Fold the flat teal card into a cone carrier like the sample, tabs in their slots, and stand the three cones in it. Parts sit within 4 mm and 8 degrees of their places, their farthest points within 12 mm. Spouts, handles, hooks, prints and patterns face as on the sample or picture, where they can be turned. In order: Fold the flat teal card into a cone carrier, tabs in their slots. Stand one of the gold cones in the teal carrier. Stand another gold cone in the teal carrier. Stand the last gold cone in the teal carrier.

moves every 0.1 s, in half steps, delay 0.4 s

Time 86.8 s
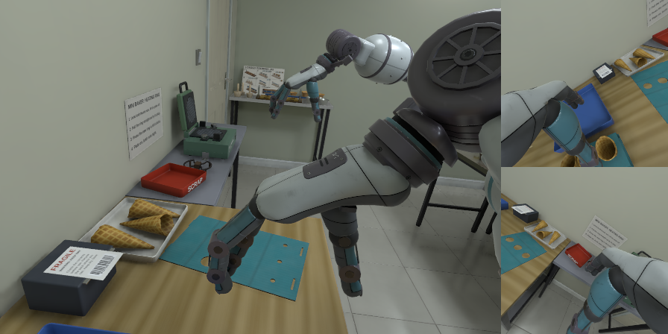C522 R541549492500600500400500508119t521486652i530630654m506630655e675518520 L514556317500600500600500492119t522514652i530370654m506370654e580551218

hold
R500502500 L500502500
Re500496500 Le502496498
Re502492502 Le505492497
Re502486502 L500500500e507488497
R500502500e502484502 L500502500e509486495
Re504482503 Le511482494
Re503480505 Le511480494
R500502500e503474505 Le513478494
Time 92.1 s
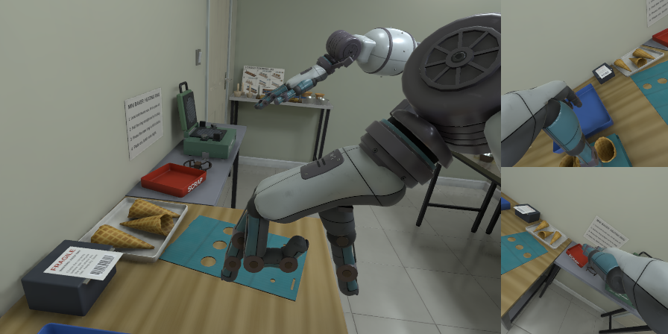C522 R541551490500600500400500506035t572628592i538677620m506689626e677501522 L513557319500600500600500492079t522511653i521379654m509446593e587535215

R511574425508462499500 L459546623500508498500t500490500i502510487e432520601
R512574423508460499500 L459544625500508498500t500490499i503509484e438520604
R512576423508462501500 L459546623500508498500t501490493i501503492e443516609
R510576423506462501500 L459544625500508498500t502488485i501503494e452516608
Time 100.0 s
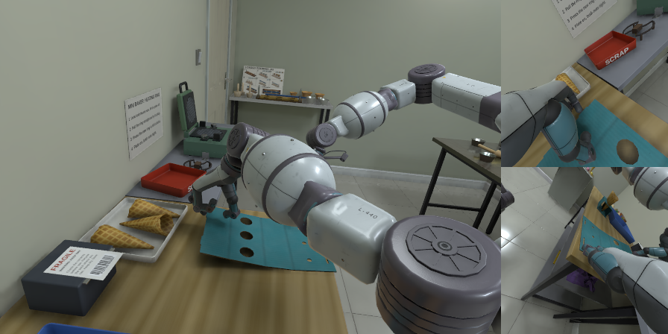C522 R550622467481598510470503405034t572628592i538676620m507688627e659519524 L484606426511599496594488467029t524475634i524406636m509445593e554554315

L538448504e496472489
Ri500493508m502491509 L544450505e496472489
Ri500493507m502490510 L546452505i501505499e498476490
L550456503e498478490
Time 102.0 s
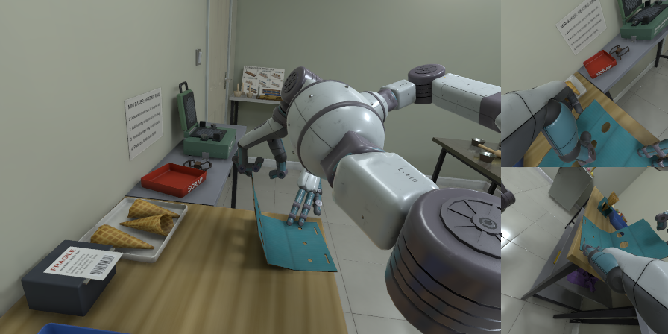C522 R550622467480598510470503405035t572628592i537677620m506689626e659519524 L510578426512599496594488467028t524475634i525409635m509445593e552542308

hold
Rm502493508
L498508502i500502500
Ri500494507 L498510502
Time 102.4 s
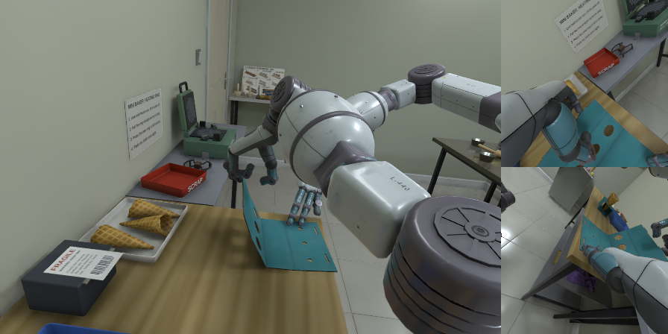C522 R550622467480598510470503405035t572628592i538677620m506689626e659519524 L506582426511599496594488467028t524475634i524408635m509445593e552544308

L497514504e500498500
L499520504i500502500
L498524502
L496526501
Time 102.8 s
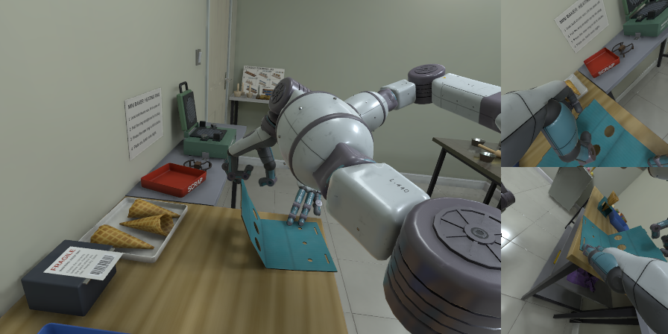C522 R550622468480598510470503405035t572628592i538677619m506690626e659519524 L505583426511599497594488467028t524475634i524407635m509445593e552545308

Ri501493507 L493528503i500502501
Rm503492508 L493524503
L496524501
L498520502m500501501
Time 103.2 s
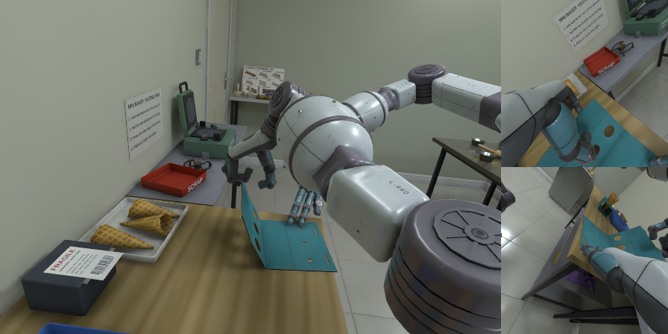C522 R550622468480598510470503405036t572628592i537678619m506690626e659519524 L505586426511599496594488467028t524475634i524408635m509445593e552546308

L500520502
L500520502
L500522502
L502526502
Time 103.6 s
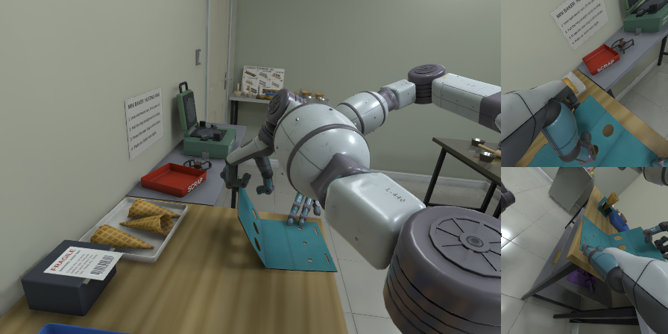C522 R550622467480598510470503405035t572628592i538677619m506689626e659519524 L504589426511599496594488467028t524475634i524409636m509445593e552547308

L503530505
L506534503i500502499
L516542504
L528550504e503522492
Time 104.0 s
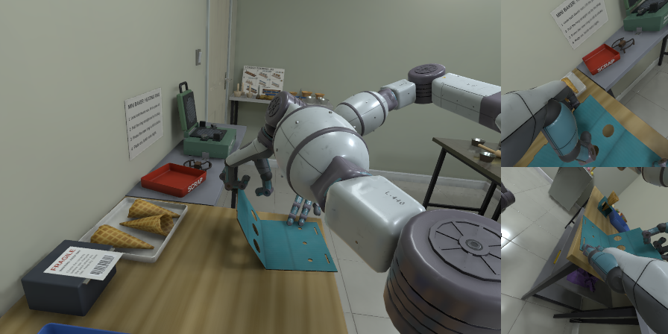C522 R550622467480598510470504405035t572628592i538677619m506689626e659519524 L504590426511599496594489467028t524475634i524409636m509446592e552548308

L532552505e503522492
Rm503493508 L526548504i501504499e503522492
L518550503
Rm502493508 L508548501
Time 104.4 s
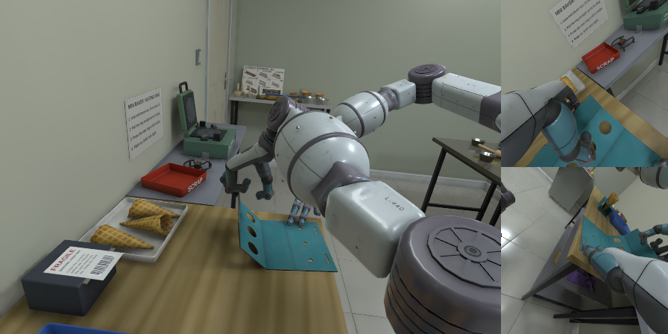C522 R550622467480598510470503405035t572628592i538677619m506689626e659519524 L506594426511599496594489467028t524475634i524406635m509446592e553551307

L502548500i500502501
L498546502
L496544501
L494542501i500502501
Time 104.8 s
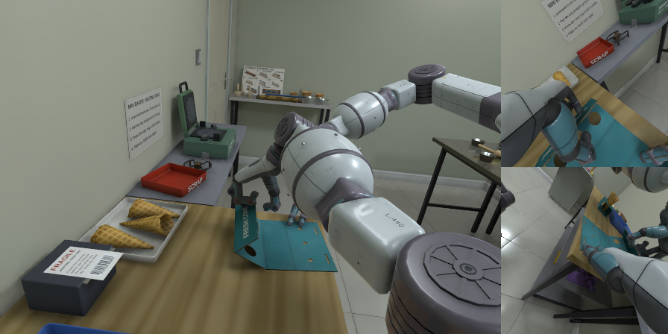C522 R550622468480598510470504405036t572628592i538677619m506690626e659519524 L510603427511599497594489467027t524475634i525409634m509446593e553555306

L494540501e504512501
Ri500493508 L496534501i500501501
L496522499
Rm502492508
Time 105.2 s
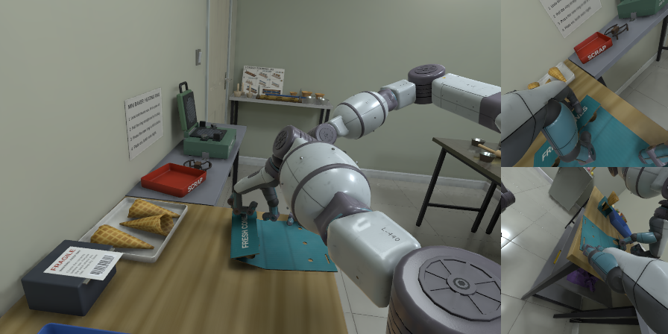C522 R550622468480598510470504405036t572628592i538677619m506690626e659519524 L510609427511599496594488467027t524475634i525409634m509446593e554558306

hold
hold
L500482500i500500501
L500456500
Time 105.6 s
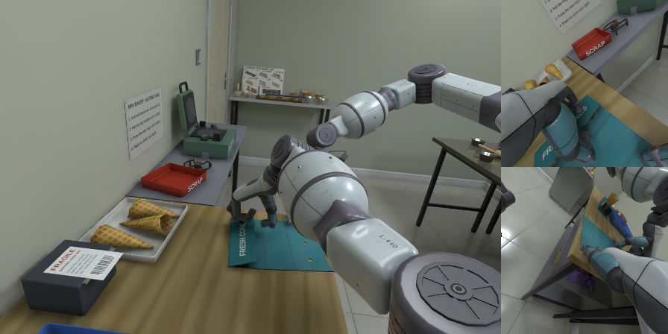C522 R550622468480598510470503405036t572628592i538678619m506690625e659519524 L510614427511599496594488467027t524475634i525409635m509446593e555561306

L492438501i500499500
L482436501i500500499e491460505
L467440501e493460509
Rm502492509 L457444502e494462511
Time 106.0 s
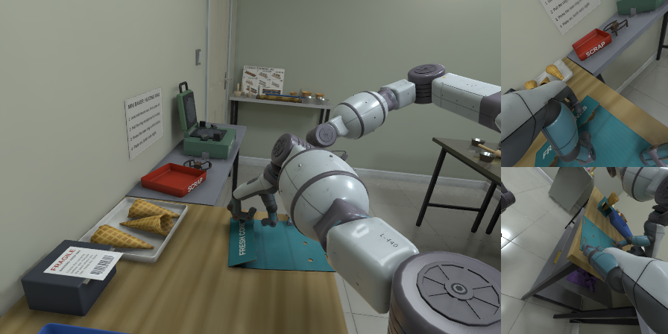C522 R550622467481598510470503405035t572628592i538677619m506690625e659519524 L510611426511599497594488467027t524475634i524409636m509446593e554560306

L462446500e494464511
L472444500
Rm502492509 L482440501
L490440502
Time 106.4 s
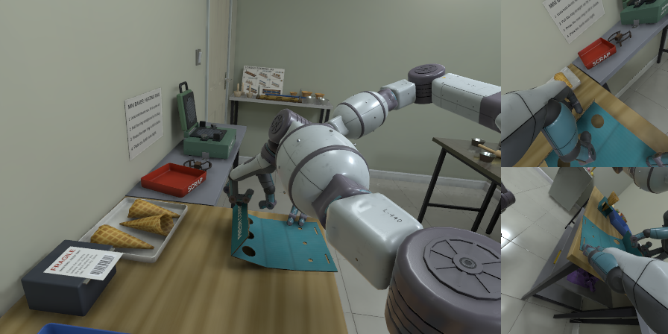C522 R550622467481598510470504405035t572628592i537677619m506690625e659519524 L506598426511599496594488467027t524475634i525409635m509446593e553553307

L494464501
Rm502492508 L496490499
Rm502493508
Rm502492508
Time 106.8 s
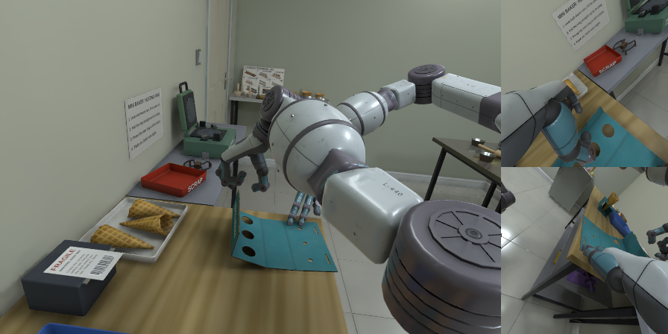C522 R550622467480598510470504405036t572628592i537678619m506690626e659519524 L501583426512599496594488467027t524475634i525409635m509446593e552544310

hold
Ri501492508
L495506503
L493508503
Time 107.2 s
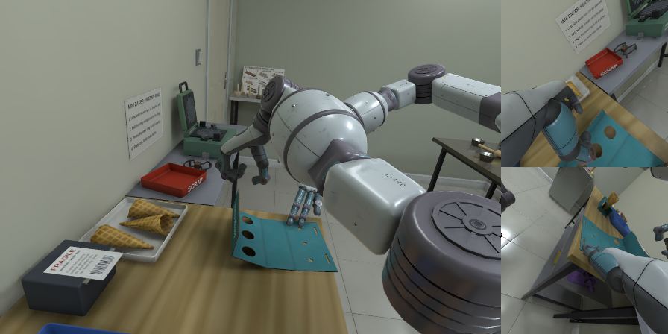C522 R550622467480598510470504405036t572628592i537678619m506690625e659519524 L501582426511599496594488467027t524475634i525409635m509446593e552543310

hold
hold
hold
Rm502492509 Li500499501
Lt501503506i500494508m500499507
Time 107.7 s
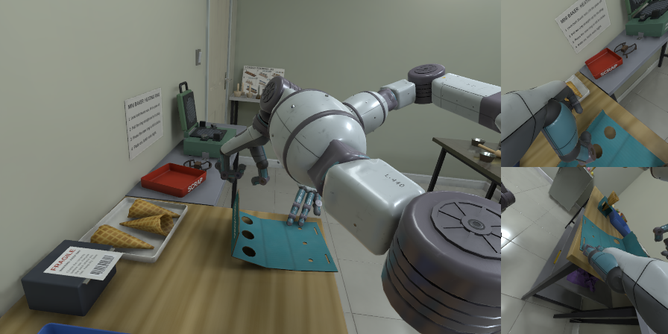C522 R550622467481598510470504405035t572628592i537677619m506690625e659519524 L501582426512599496594488467027t524475634i525409635m509446593e552543310

Lt501515516i501481517m498490531
Lt501527519i502470517m497459554
Lt500531511i505475509m497433549
Ri501492509 Lt497523502i505484500m500442526
Lm501468506
Rm503491509 Lt497504499m500485500
hold
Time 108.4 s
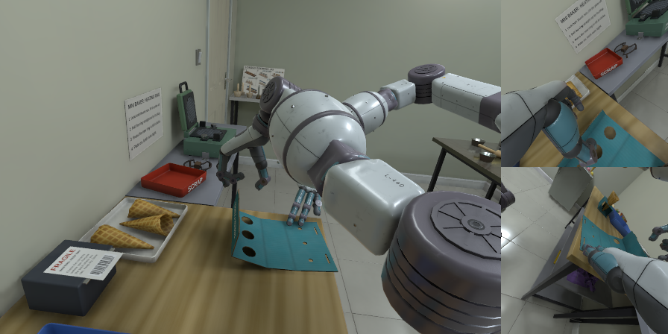C522 R550622467481598510470504405036t572628592i537677619m506690625e659519524 L501582426511599496594488467075t525497653i525380655m505422641e552543310

Lm500495499
L497508504500498500500
L501522510501490504500
L506540515501484506500e502514510
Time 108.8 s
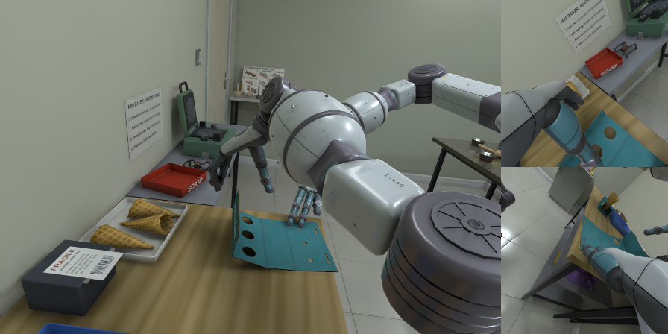C522 R550622467481598510470504405035t572628592i537677619m506690626e659519524 L501582426511599496594488467119t522513652i530370654m506373655e552543310

L511566520501480508500e504524517
Ri501492508 L511582520501480508500e507538519
Rm502492509 L510592516501486506500e508546513
L505586509e507542505
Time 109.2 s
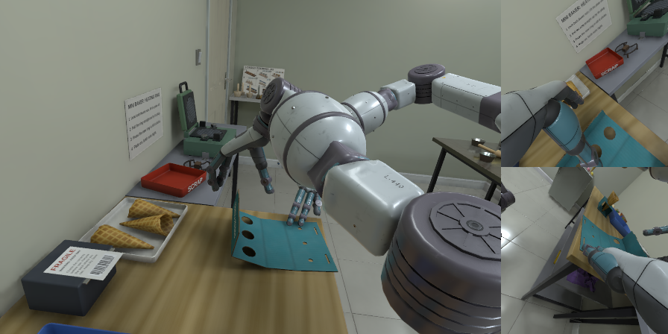C522 R550622467481598510470504405035t572628592i538677620m506689626e659519524 L501584427511599497595489470119t521513652i530370654m506370654e552544310

L506582501500498500500e508544501
L510568499500498500500e506536499
Rm502491509 L522544501
L528518502
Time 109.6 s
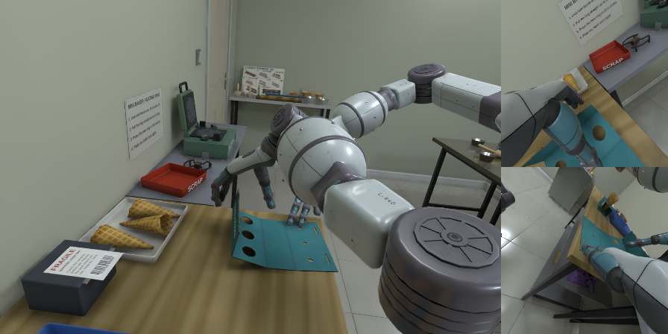C522 R550622467481598510470504405035t572628592i538677619m506690625e659519524 L503598431505600499598495482119t521513652i530370654m506370654e553551313

L524490504
L516476502498502498500
L516468502
L518464503498502498500i500503501
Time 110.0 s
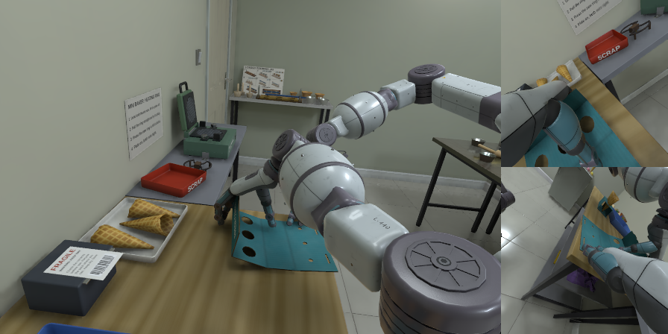C522 R550622467481598510470503405035t572628592i538677619m506690626e659519524 L506612431505600499599495484119t521513652i530370654m506370654e554559313

L522460503498504498500i500504501e494472499
L524460502496504497500
L528460502497504495500
L534462501497506495500
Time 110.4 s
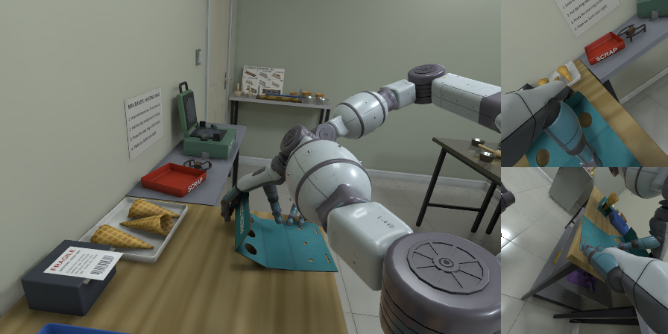C522 R550622467481598510470503405035t572628592i538677619m506689626e659519524 L511607431505600499598495483119t521513652i530368653m506370654e554557312

Ri501493508 L540460502496508497500
L544464501496508497500i501497499
L549466499494510497500i501496499e497476495
L555468498494514497500i501495499
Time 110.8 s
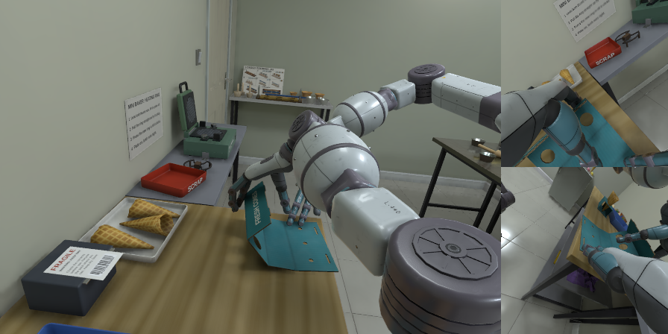C522 R550622467481598510470504405035t572628592i538677619m506690626e659519524 L517598431507600497598493481119t521513652i530374655m506370654e553551312

L559470497492518499500
L563480495492524501500
L561490495491530505500
L558500492493534507500e497488479
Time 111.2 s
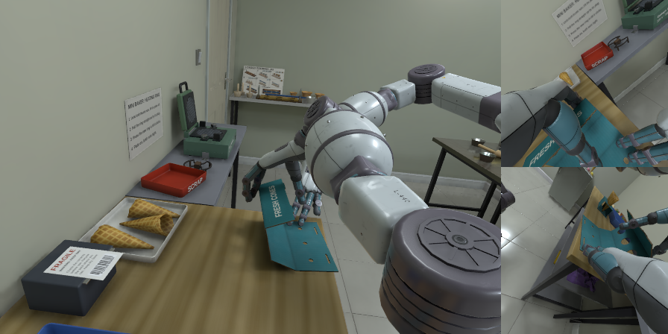C522 R550622467481598510470503405036t572628592i538678619m506690625e659519524 L525591430507600495597492476119t521513652i530372654m506370654e552549311

L552510490495536509500i501502501e498492473
L544518490496538512500e499500467
L536526489500536514500i501504502e500508462
L528530488502536514500i502505502
